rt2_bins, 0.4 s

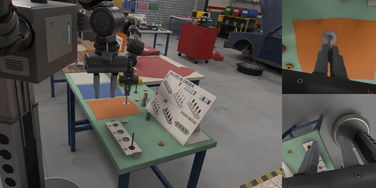R 419 -291 411, 0 0 -100, -87 -50 0, 36. L 375 329 138, 0 0 -100, -92 -39 0, 6. Base. Camera 593 -883 697, -10 91 -41, 98 16 11

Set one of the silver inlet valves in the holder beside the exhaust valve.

0 128 128 128 128 128 128 172 142 66 124 128 128 114 255 128 128 128
